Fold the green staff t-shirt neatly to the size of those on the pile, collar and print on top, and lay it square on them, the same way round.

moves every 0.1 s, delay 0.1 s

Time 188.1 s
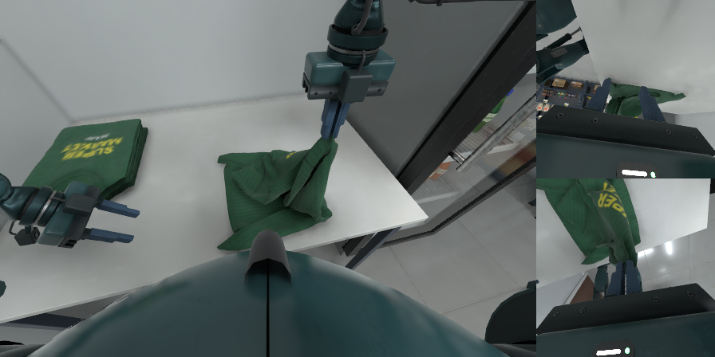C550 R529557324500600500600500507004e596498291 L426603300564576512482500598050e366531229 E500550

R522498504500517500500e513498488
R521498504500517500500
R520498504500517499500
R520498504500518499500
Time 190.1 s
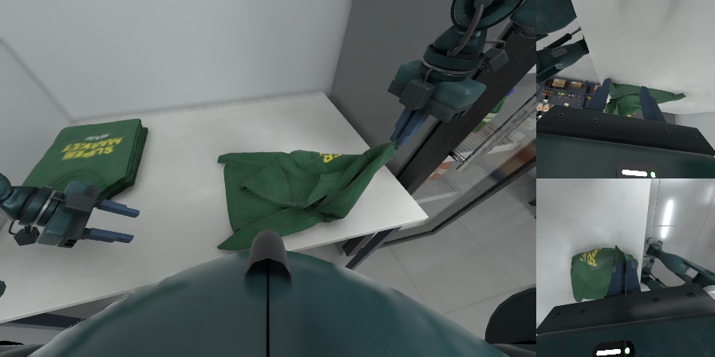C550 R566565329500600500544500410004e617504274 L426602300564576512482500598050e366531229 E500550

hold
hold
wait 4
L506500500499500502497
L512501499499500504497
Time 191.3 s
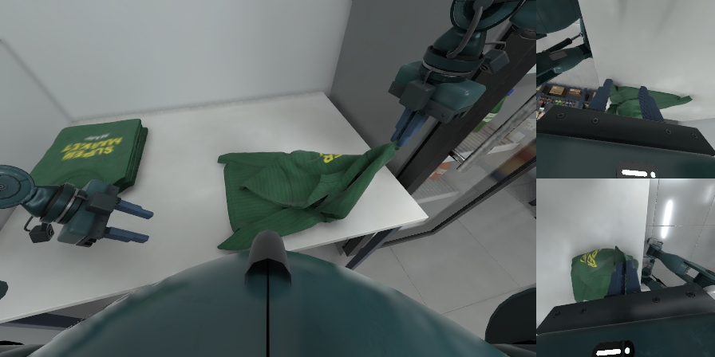C550 R566565329500600500543500410004e617504274 L436603300555583509482501598047e365534234 E500550

L532504499497499512500
L531504499497499512500
L528505499497499512500e511522546
L527505499498498512500
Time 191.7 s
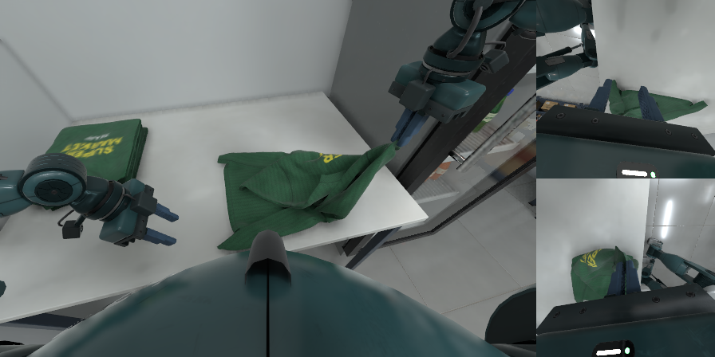C550 R566565329500600500543500410004e617504274 L449605299539592506480502598047e367544249 E500550

L525505499498498511500
L524506499497498510500
L522507499498498510500
L522508499498498510500
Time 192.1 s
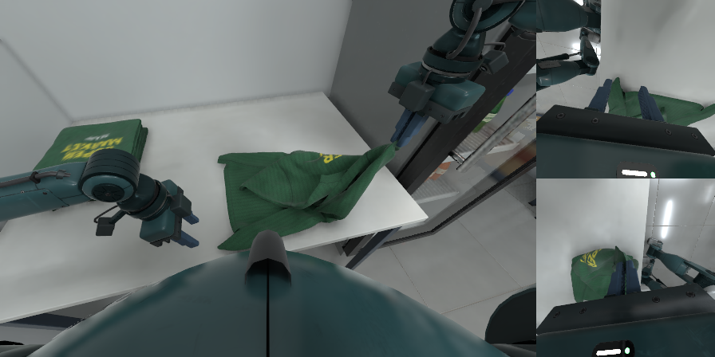C550 R566566329500600500543500410004e617504274 L460608299523597504477502597047e375553269 E500550

L521508499498499510500
L519509500498499510500
L516509500498498509500
L513508499498499507500
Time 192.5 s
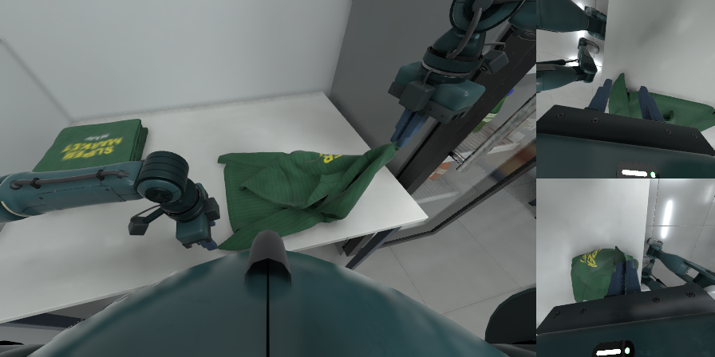C550 R566566329500600500543500410004e617504274 L469611299508600502475501597047e388560285 E500550

L509506499498499505500
L506504500499499504500
L503502500
hold
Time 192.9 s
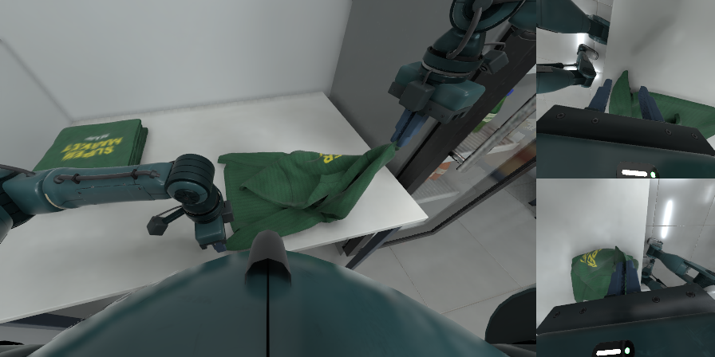C550 R566566329500600500543500410004e617504274 L472614299501600500474500596047e396562292 E500550

hold
L501506500
L503512501
L503514501
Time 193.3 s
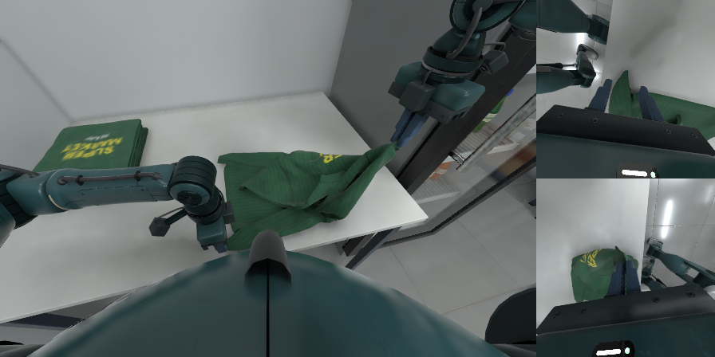C550 R566566329500600500543500410004e617504274 L473615299501600500473501596047e397563292 E500550

L503513501
L502512500
L501511500e502502500
L500510500
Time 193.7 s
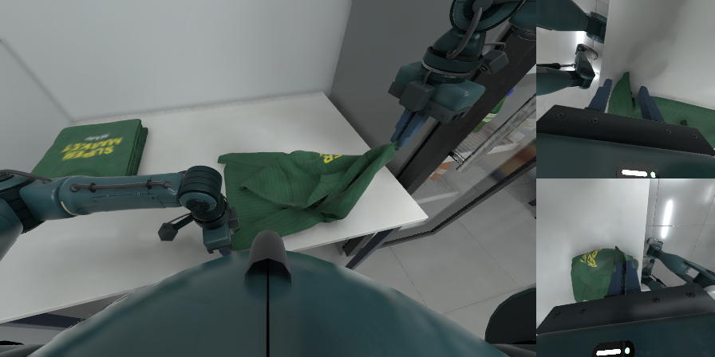C550 R566566329500600500543500410004e617504274 L474621299501600500473501596047e398566292 E500550

L500510501
L500509500
L500508500
L500505500
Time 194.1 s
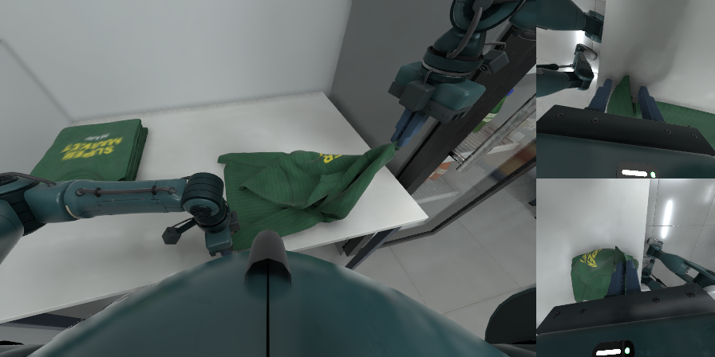C550 R566566329500600500543500410004e617504274 L474625299501600500473500596047e398567291 E500550

hold
hold
L500500500500500500487
hold
hold
